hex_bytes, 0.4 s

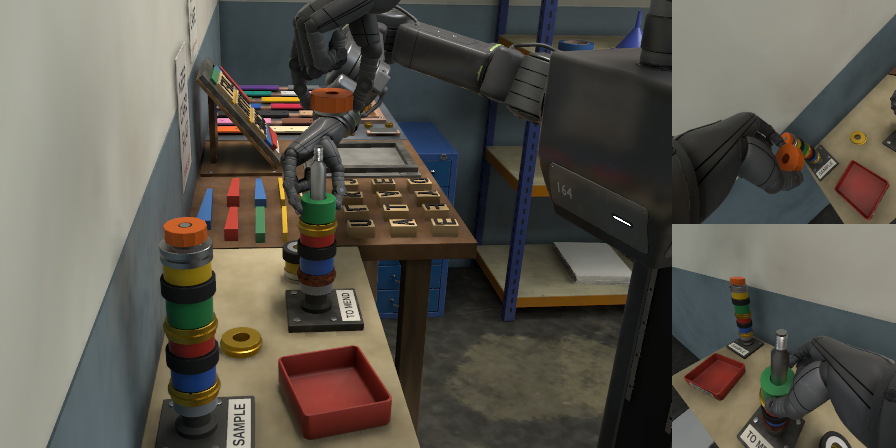R -15 339 867, 21 81 -55, -94 0 -35, 23, tips 13 15 104, 13 64 105, 5 37 59, -8 34 53, -17 33 48. L 0 152 649, 0 100 0, 100 0 0, 20, tips 14 -17 105, 13 -61 105, 5 -37 53, -8 -36 47, -18 -35 42. Base. Camera 1346, 1 39 92, 100 -3 0

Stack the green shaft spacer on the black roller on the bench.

A0E80151B800800800E567F480D7F98008008008008017E18027FE7E17FC8017E4800800800800800800F06800800800800800800800800800800800800800800800800800800
